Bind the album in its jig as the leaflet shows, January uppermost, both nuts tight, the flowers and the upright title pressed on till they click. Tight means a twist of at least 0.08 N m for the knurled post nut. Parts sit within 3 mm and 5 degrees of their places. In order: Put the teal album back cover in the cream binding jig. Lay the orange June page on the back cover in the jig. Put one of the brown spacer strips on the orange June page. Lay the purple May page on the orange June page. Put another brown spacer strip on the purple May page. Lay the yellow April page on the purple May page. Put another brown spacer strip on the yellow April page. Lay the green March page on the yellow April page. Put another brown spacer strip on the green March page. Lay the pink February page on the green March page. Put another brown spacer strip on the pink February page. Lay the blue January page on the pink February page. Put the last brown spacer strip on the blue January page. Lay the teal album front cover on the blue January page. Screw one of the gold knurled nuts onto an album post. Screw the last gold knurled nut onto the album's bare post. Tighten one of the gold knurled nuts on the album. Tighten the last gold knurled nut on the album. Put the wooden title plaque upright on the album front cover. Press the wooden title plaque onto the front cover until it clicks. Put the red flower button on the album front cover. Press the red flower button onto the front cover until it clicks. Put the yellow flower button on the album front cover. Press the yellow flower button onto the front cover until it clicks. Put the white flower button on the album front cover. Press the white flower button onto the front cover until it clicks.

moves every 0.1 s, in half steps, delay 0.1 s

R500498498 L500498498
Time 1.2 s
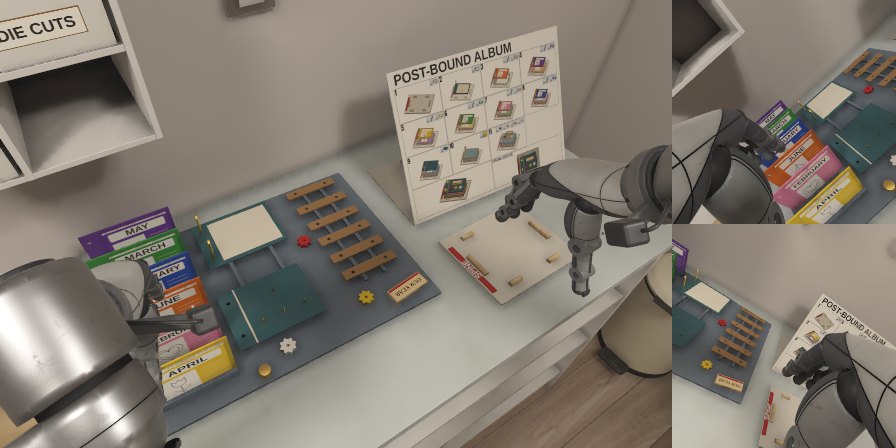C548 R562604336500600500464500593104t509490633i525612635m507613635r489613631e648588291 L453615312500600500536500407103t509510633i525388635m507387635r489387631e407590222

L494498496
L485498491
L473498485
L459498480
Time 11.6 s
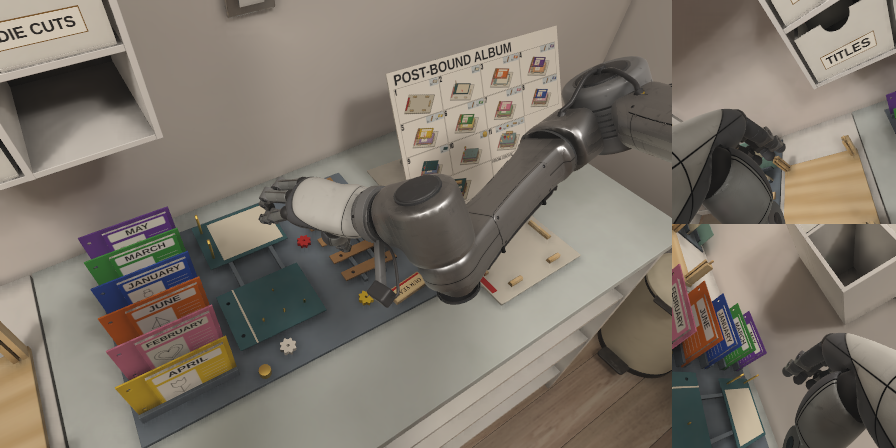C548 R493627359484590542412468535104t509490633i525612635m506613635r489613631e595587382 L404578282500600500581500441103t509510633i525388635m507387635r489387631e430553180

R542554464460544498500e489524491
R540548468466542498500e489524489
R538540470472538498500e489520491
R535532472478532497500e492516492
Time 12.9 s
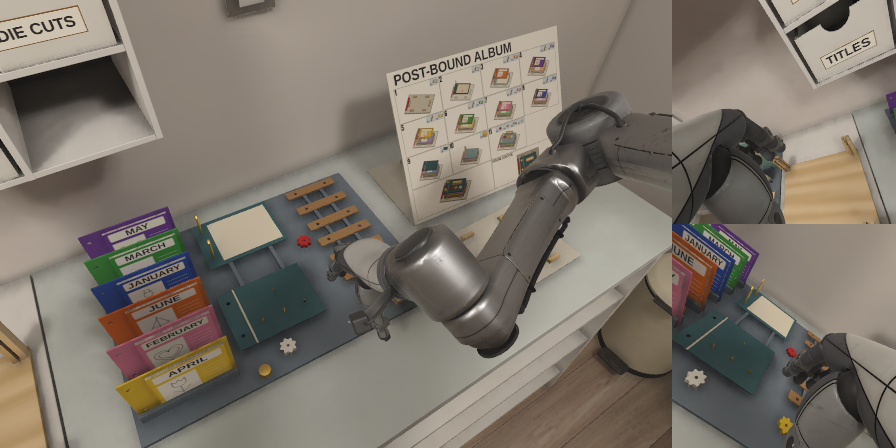C548 R511646344499600502450497587104t509490633i525612635m506613635r489613631e592597377 L404578282500600500581500441103t509510633i525388635m507387635r489387631e430553180

hold
hold
hold
R502498498
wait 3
Rt500497499i500504498m500501499
Rt499489495i500514493m500509495r500504498
Rt498480489i500522486m500519488r500512493
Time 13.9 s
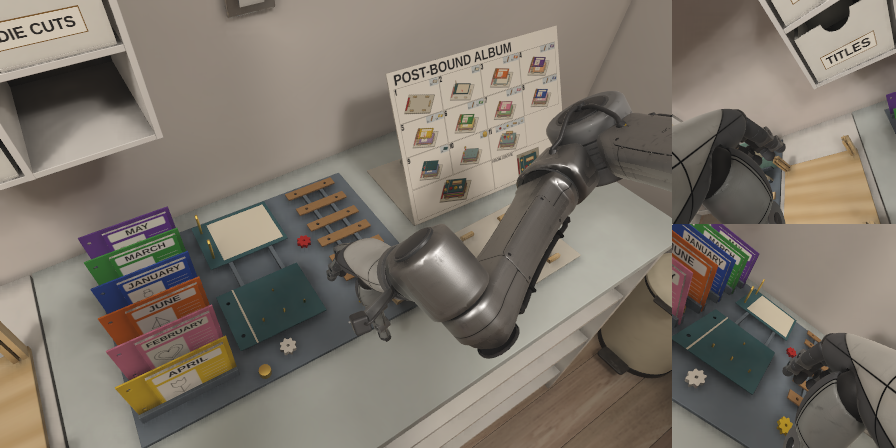C548 R511646344499600502450497587104t509488632i525614634m506614635r489613631e592597377 L404578282500600500581500441103t509510633i525388635m507387635r489387631e430553180

Rt498477486i500523483m500525482r500521486
Rt498482487i500517484m500516486r500521484
Rm500510489r500517484
Rm500505495
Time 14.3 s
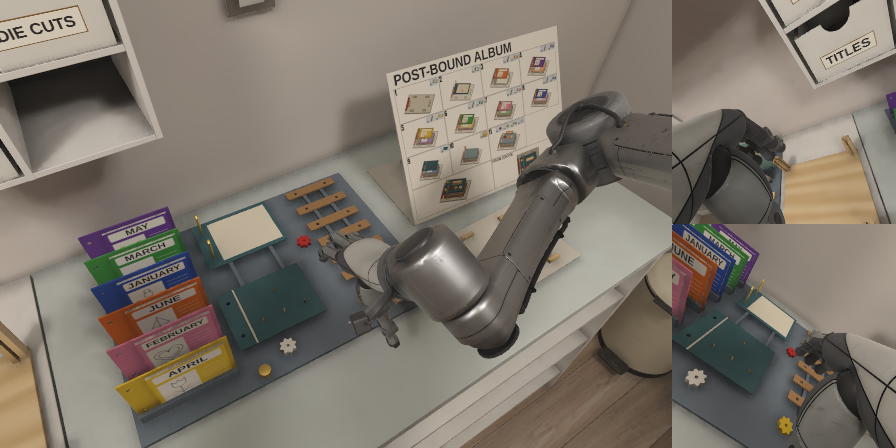C548 R511646344499600502450497587104t506467622i525641614m507638616r489637615e592597377 L404578282500600500581500441103t509510633i525388635m507387635r489387631e430553180

Rt500497496
Rt500500499i500498502m500500501r500499501
R492498506t500503502i500494506m500495505r500495506
R481500517498502498500t501507504i500491508m500492507r500492508
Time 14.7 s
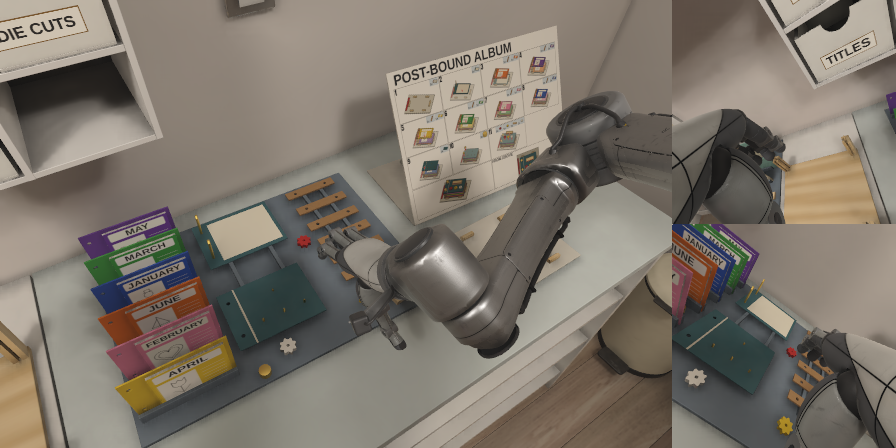C548 R510646344499600502450498587104t506461615i525641613m507642614r489642609e592597377 L404578282500600500581500441103t509510633i525388635m507387635r489387631e430553180

R464502534t501508508i500489509m500490509r500490509
R449504551496502498500t501511509i500489509m500490509r500489509
R432506566496502496500t501511507i500489508m500489508r500489508e464476510
R418506575496502496500t501510505i500495504m500495504r500495504e450472509
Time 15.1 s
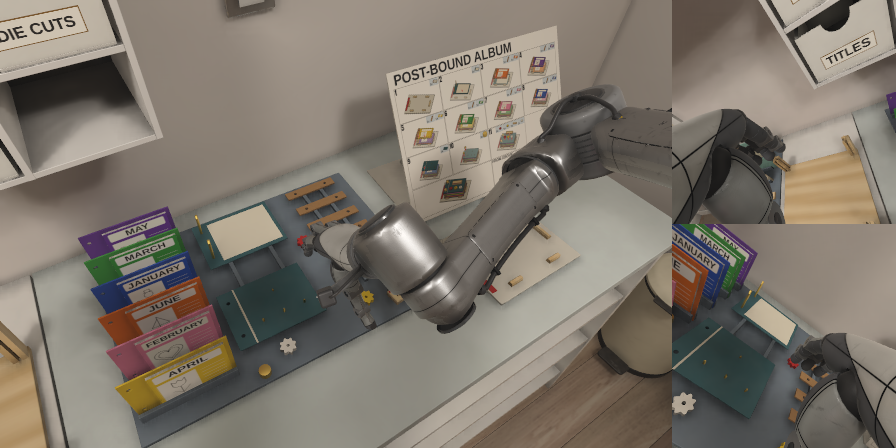C548 R501647353501600500451501587104t507472624i525628625m507629625r489629621e589595378 L404578282500600500581500441103t509510633i525388635m507387635r489387631e430553180

R414508579496502496500i500495503m500495503r500496503e446478505
R414512581t499503502i500497501m500499500r500497502e446486499
R414518579t499490495i500499500m500499500r500499500e443494491
R414522579502500504500t499493497i500499501m500498502r500499501e441498485
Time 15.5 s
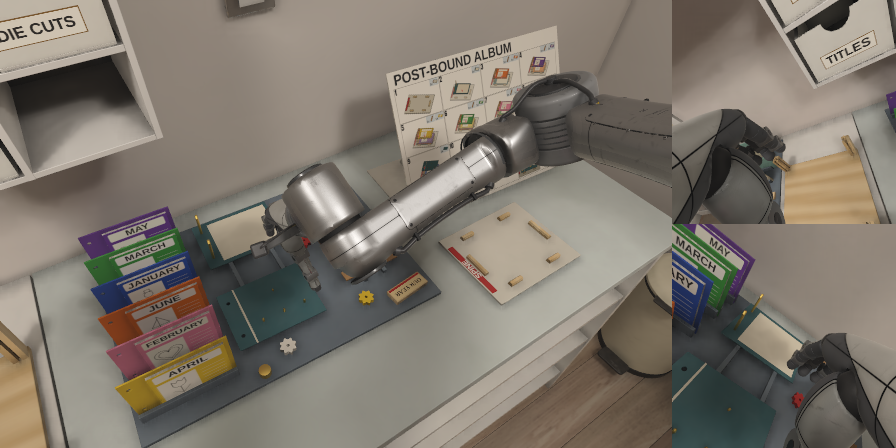C548 R482651370505600497452505588104t508480629i525621629m507624628r489623625e578590379 L404578282500600500581500441103t509510633i525388635m507387635r489387631e430553180

R416528575504500506500t500501499i500500501m500498502e439504481
R418532573506498508500t501504501e437508475
R426532566506498508500t501504500e442508473
R435528558506498508500t500503501i500497501m500499500
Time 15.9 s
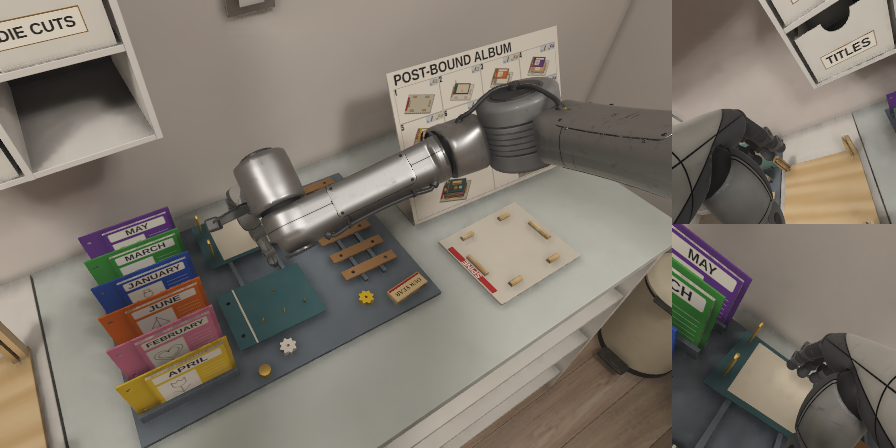C548 R463658386503600498451503587104t507478627i525622630m507622630r489622626e564590376 L404578282500600500581500441103t509510633i525388635m507387635r489387631e430553180

R450520545506498508500t499517505i500490503m500494501
R466512532t500502501i500501500m500501500
R481508519m500502500
R492504508i500505498
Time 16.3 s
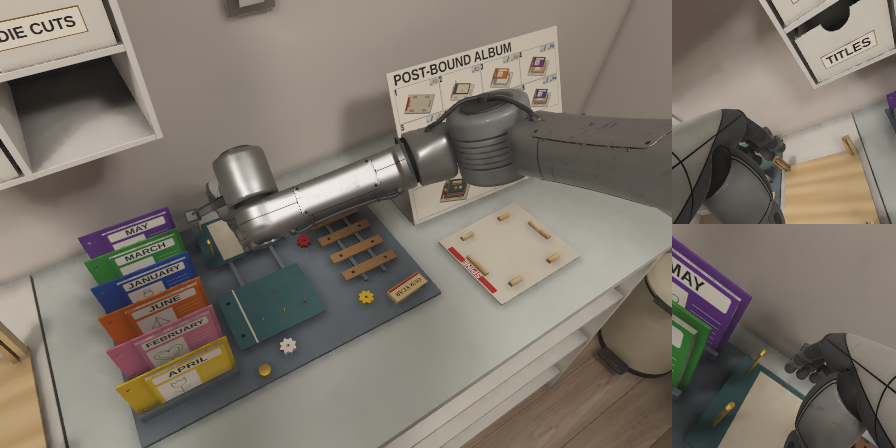C548 R453662396500600501451500587104t508486630i525619631m506620630r489622626e554591370 L404578282500600500581500441103t509510633i525388635m507387635r489387631e430553180

R498500502
R502498502502500502500
hold
hold
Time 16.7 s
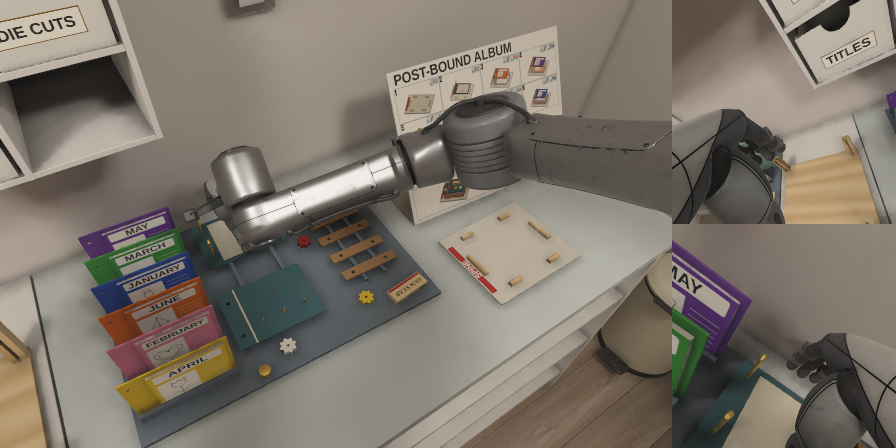C548 R452662396499600501450498587104t508482628i525621630m507622630r489622626e553592370 L404578282500600500581500441103t509510633i525388635m507387635r489387631e430553180

R502502500
R502506500
R502510500502500502500
R502512500
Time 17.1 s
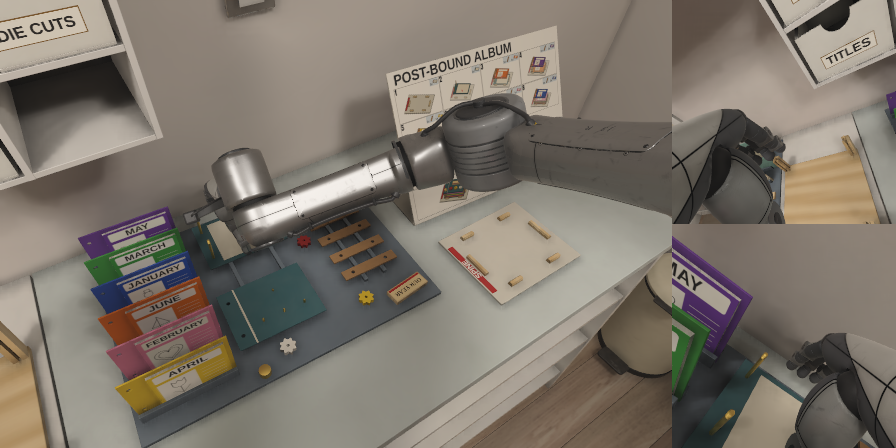C548 R452663397499600502451498587104t508482628i525621630m507622630r489622626e553592369 L404578282500600500581500441103t509510633i525388635m507387635r489387631e430553180

R502516498
R502518498
R502518500
R502516500
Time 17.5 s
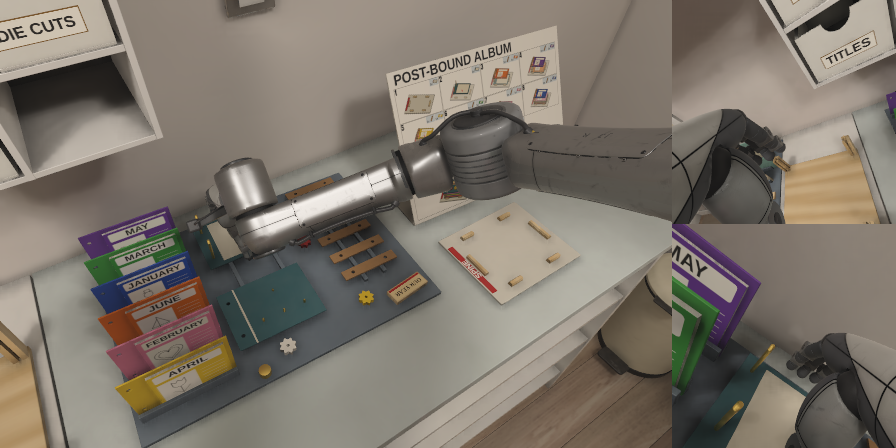C548 R452668396498600502451497587104t508482628i525621630m507622630r489622626e553595368 L404578282500600500581500441103t509510633i525388635m507387635r489387631e430553180

R502514500
R502510498
R502506498
R502504500
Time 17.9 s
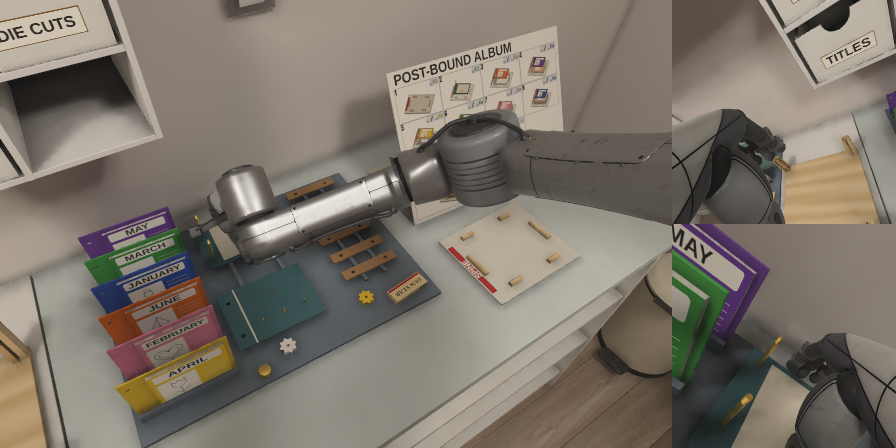C548 R451670397498600502450497587104t508481628i525621630m507622630r489622626e552596366 L404578282500600500581500441103t509510633i525388635m507387635r489387631e430553180

hold
hold
hold
Rt500502501i500499501m500498501r500498501
R504502498t501505503i500496503m500495503r500495503
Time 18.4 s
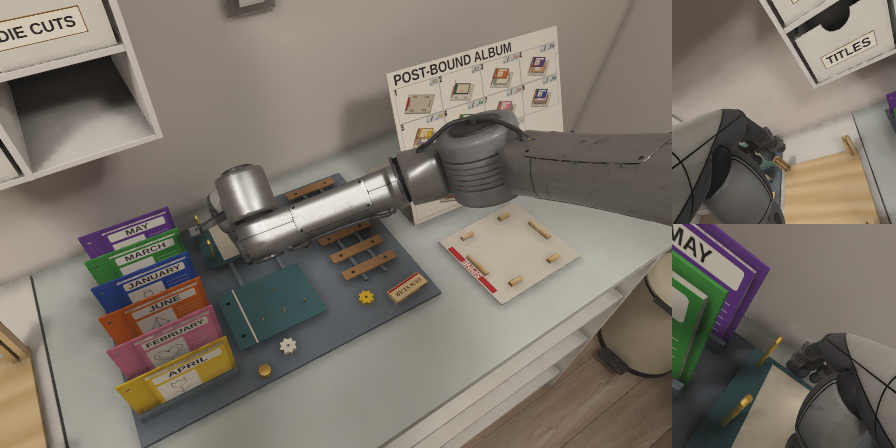C548 R451671397499600502450498587104t508481628i525621630m507621630r489622626e551596366 L404578282500600500581500441103t509510633i525388635m507387635r489387631e430553180

Ri500495503m500495503r500495503
Rt501506503i500494503m500495503r500495503
Rt500502501i500494503m500494503r500495503
Rt500498498m500493502r500495502
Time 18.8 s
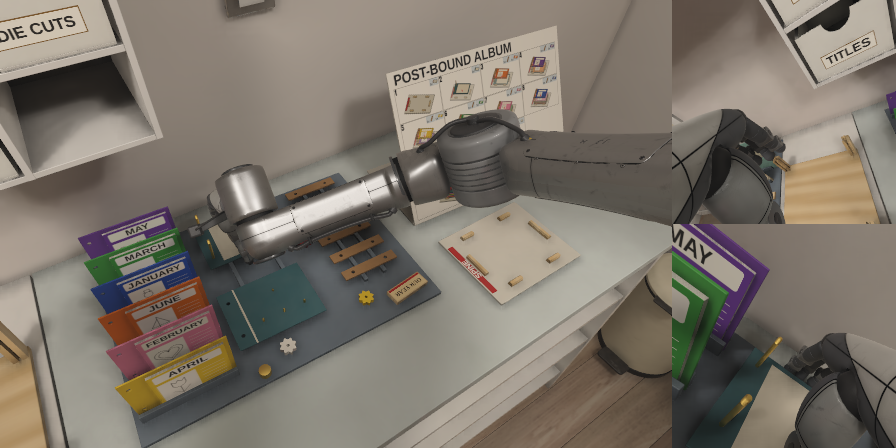C548 R451670397499600502450497587104t508482629i525616633m506618633r489616630e552596366 L404578281500600500581500441103t509510633i525388635m507387635r489387631e430553180

Rt500499498i500499500m500493501r500494501
Rt500503501m500493501r500495500
Rt501505503m500499500r500499500
Rt500503501i500498501m500498500
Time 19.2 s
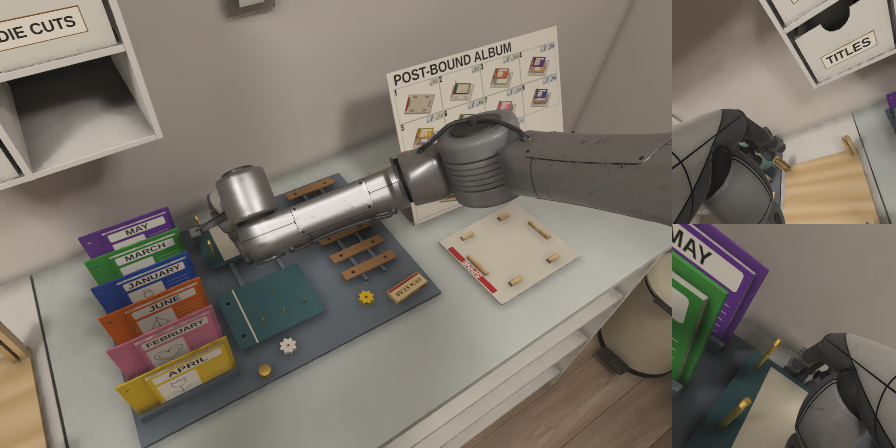C548 R451670397498600503451496587104t508481628i525614634m507616634r489611631e552596366 L404578282500600500581500441103t509510633i525388635m507387635r489387631e430553180

Rt500506501i500495502m500496501r500498500
Rt499508501i500494502m500494501r500497501
Rt499507502r500497501
R504504498t499508502i500494502m500493502r500496501
R504502498t499507502r500497501
R504498498t499507501m500492501
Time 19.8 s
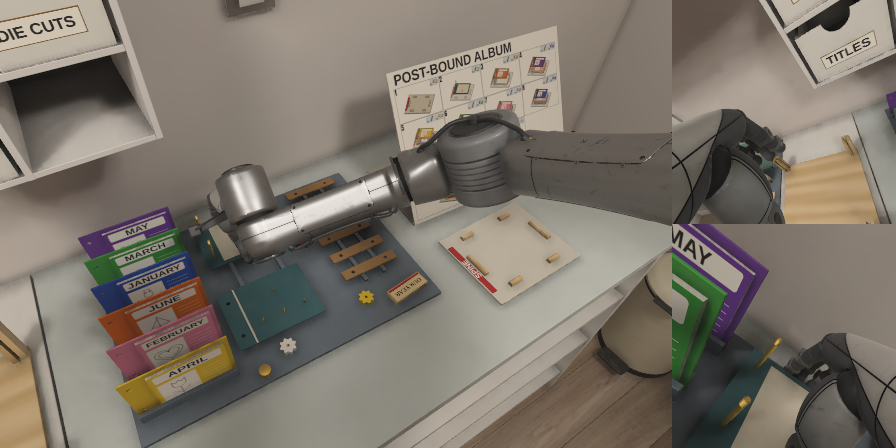C548 R451670397498600502450497587104t508484629i525613634m507617634r489612631e552596366 L404578282500600500581500441103t509510633i525388635m507387635r489387631e430553180

R504494498t499506501m500492501e494492502
R504484498t499506501
R504472498t498505501i499493502
R504464498t498505501i499492502m500499500r500495501
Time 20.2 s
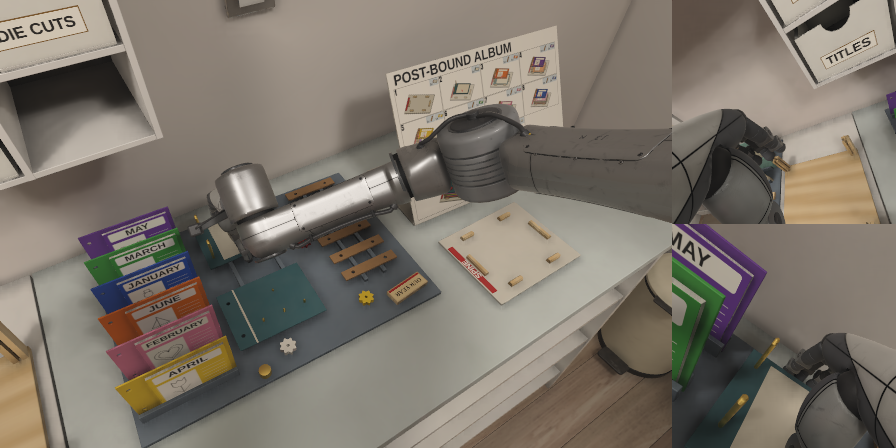C548 R451669397498600502450497587104t508485630i525614634m507613635r489613631e552595367 L404579282500600500581500441103t509510633i525388635m507387635r489387631e430553180

R502464498t498506501
R500472500t498506501
R502480500t498506501i500494502
Rt498506501m500498500
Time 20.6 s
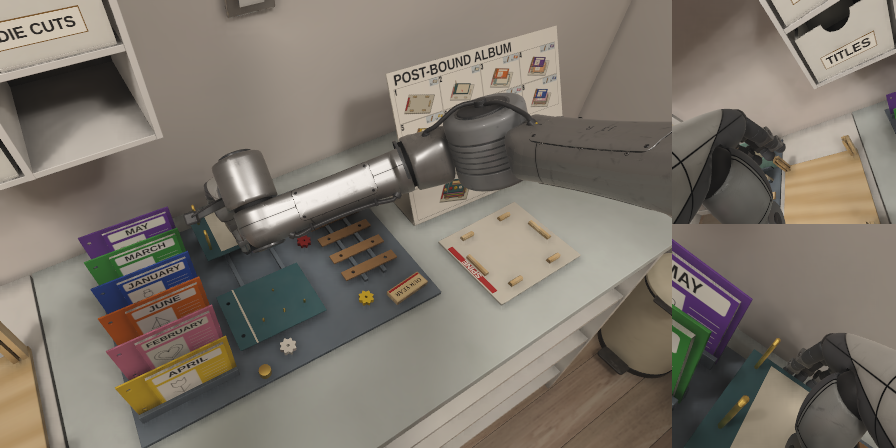C548 R451662396498600503450497587104t508484630i525613634m507613635r489612631e553592370 L404578282500600500581500441103t509510633i525388635m507387635r489387631e430553180

R502494500t498505500
Rt497505500
Rt497505501
R506498498t497506501
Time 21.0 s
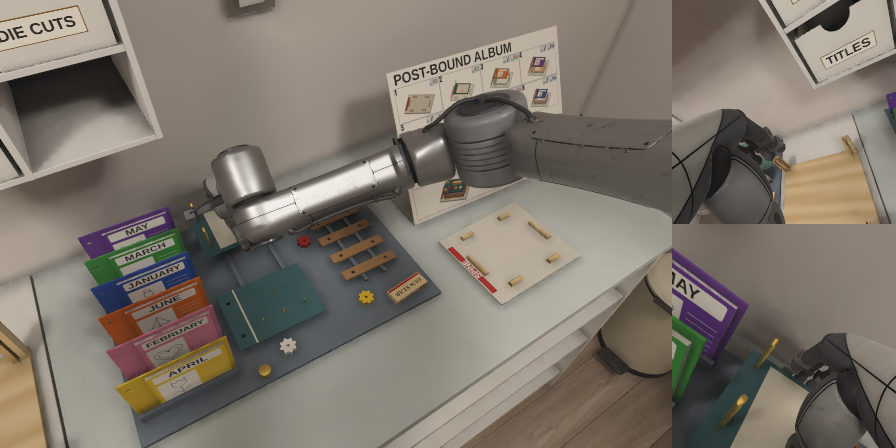C548 R451661397498600503450497587104t508484629i525613635m507613635r489612631e553591370 L404578282500600500581500441103t509510633i525388635m507387635r489387631e430553180

R516494495494502502500t497506501
R530488492488504507500t497506501
R551482487481510511500t497505501
R573474480471514516500t497505501e584498533
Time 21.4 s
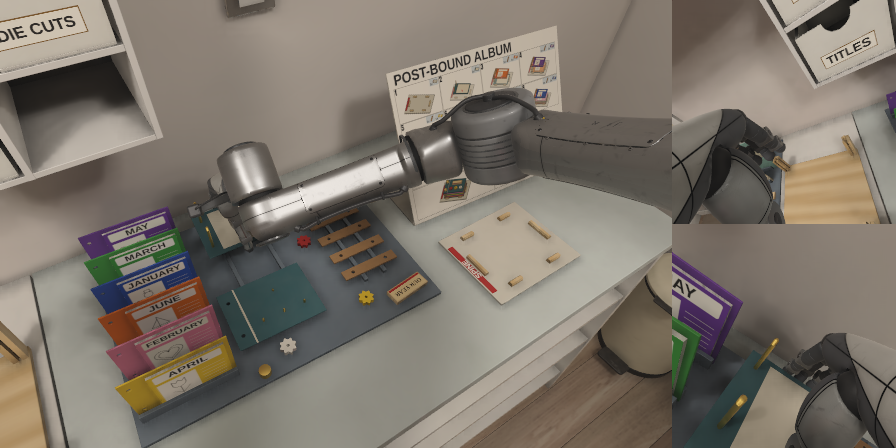C548 R454660395496600498452499588104t508484629i525613635m507613635r489612631e558592372 L404578282500600500581500441103t509510633i525388635m507387635r489387631e430553180

R593468473463516520500t497505501m500499501e610492538
R605464470457518522500t497506501e626492533
R608464468455520523500t497506501r501496501e631490523
R608464466455520523500t497506501e635484515
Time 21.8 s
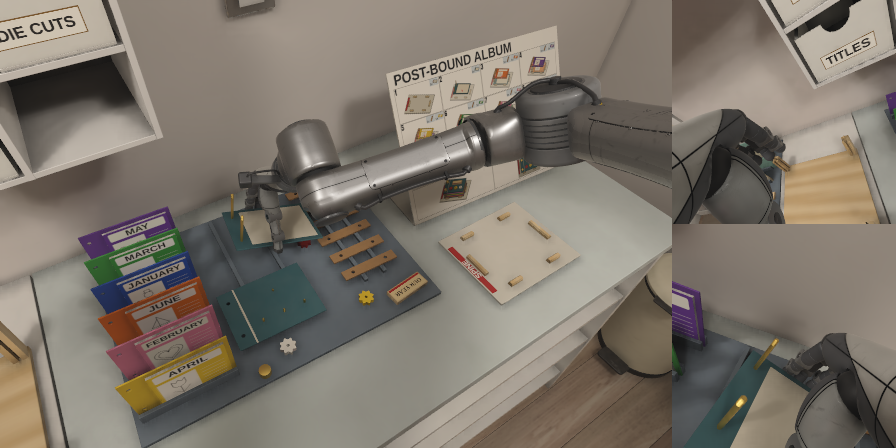C548 R472654389480595475462516591104t508484629i525613635m507613635r489612631e582591380 L404578282500600500581500441103t509510633i525388635m507387635r489387631e430553180

R608464466455520523500t497506501
R608466466455520523500t497506501
R610468468457518520500t497505501i499494502
R611474470463514518500t497505501
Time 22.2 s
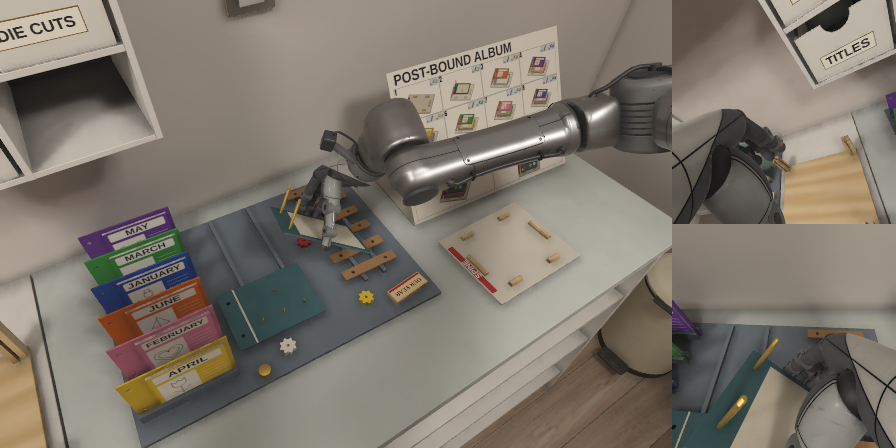C548 R495646381459577452471539588104t508484629i525613635m507613635r489612631e613587381 L404578282500600500581500441103t509510633i525388635m507387635r489387631e430553180

R609484482477508511500t497505501r500495501e609440482
R608496494494500504500t497506501e589432483
R609510508512492495500t497506501e573430484
R609520518525486487500t497506501e557434485
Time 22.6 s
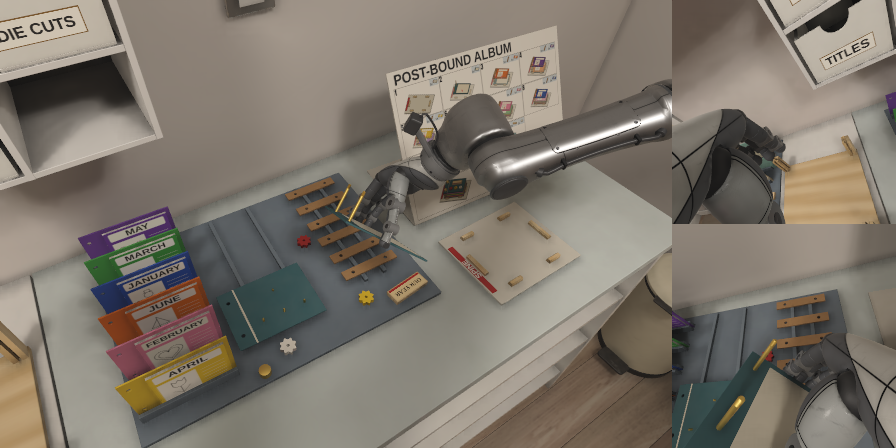C548 R518642377449565444473550582104t508484630i525613635m507613635r489612632e638574376 L404578282500600500581500441103t509510633i525388635m507387635r489387631e430553180

R609526524535480480500t497506501
R608530526539478480500t497506501
R610534528541478480500t497506501
R610534526541480480500t497506501
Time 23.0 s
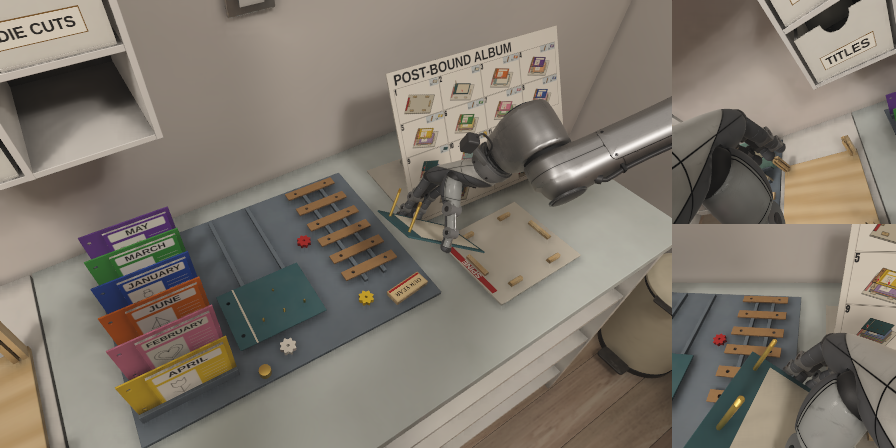C548 R542648383465583456467533588104t508484630i525613635m507613635r489612632e650561372 L404578282500600500581500441103t509510633i525388635m507387635r489387631e430553181

R608532526541480480500t497506501
R605532524539480480500t497506501
R599532523537480480500t497506501e533490474
R585528519531484484500t497506501e531498474
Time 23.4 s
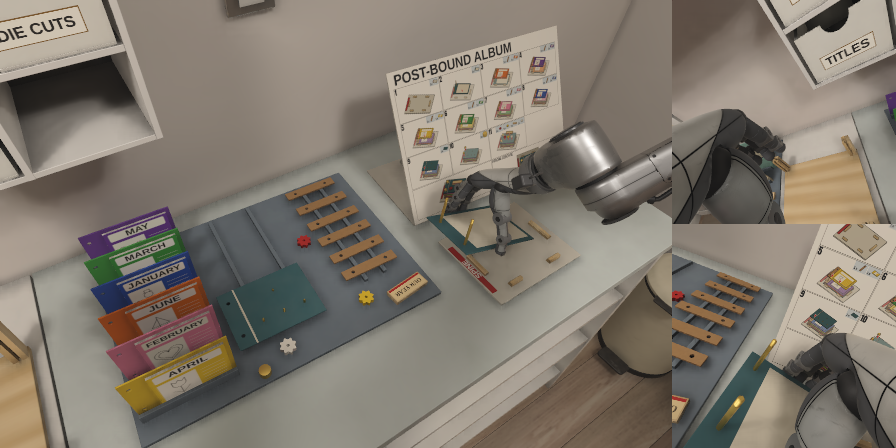C548 R567656390484597480456511589104t508484630i525613635m507613635r489612632e659555366 L404578282500600500581500441103t509510633i525388635m507387635r489387631e430553181

R565522514523488489500t497506501e525502479
R546514507518492491500t497506501
R526508505510496493500t497506501
R510502501504498498500t497506501i500495502
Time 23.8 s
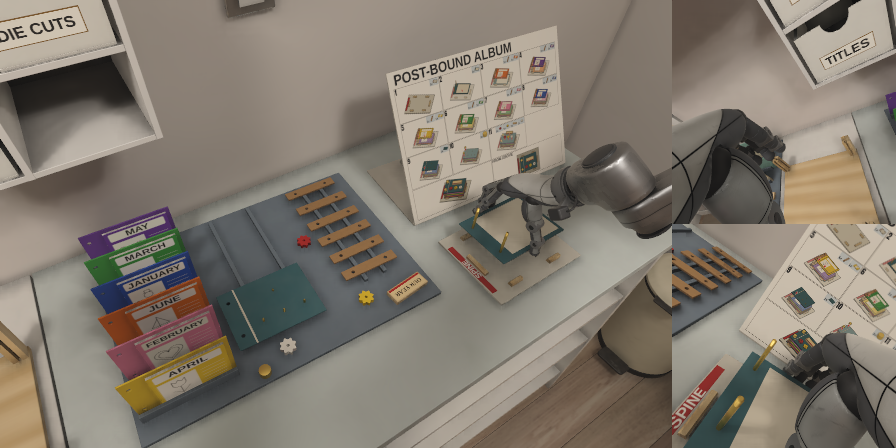C548 R582662394495600498447499585104t508484630i525613635m507613635r489612632e665555361 L404578282500600500581500441103t509510633i525388635m507387635r489387631e430553181

Rt497506501
R502498498t497506501
Rt497506501
Rt497506501
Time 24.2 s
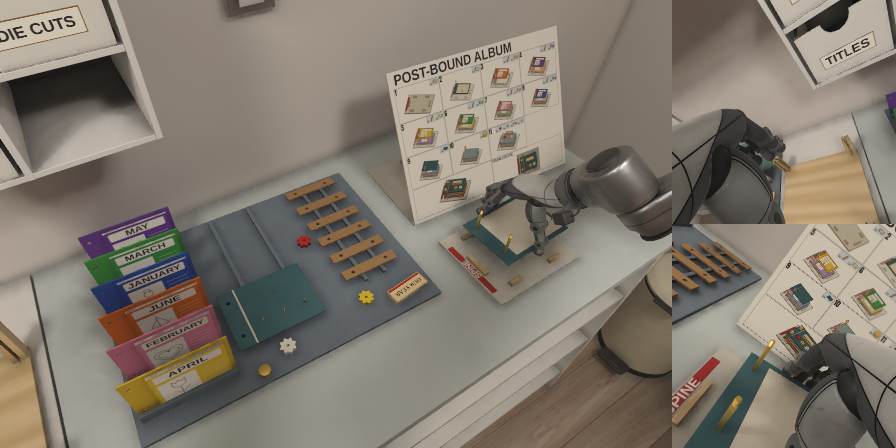C548 R584662395496600500447498585104t508484630i525613635m507613635r489612632e666556360 L404578282500600500581500441103t509510633i525388635m507387635r489387631e430553181

R502496498t497506501
Rt497506501
R500498496t497506501
R500502492t497506501
R499504486500500504500t497506501
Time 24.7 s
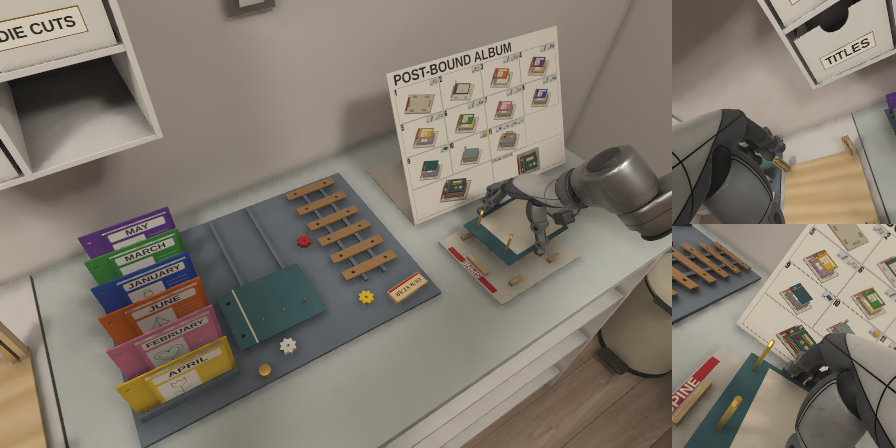C548 R584662395496600500447498585104t508484630i525613635m507613635r489612632e666556360 L404578282500600500581500441103t509510633i525388635m507387635r489387631e430553181

R497508480500502506500t497506501
R497512480498502506500t497506501
R497514482t497506501m501498500
R497512488500500502500t497506501
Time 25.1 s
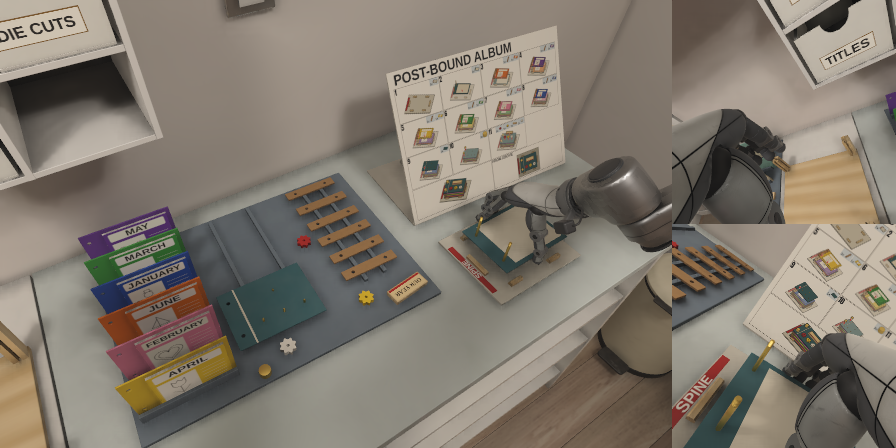C548 R583664392492600499448496585104t508484630i525613635m507613635r489612632e668560358 L404578282500600500581500441103t509510633i525388635m507387635r489387631e430553181

R500512494500500502500t497506501
R500512498t497506501m500499500r499495501
R500510496t497506501
R502508498t497506501
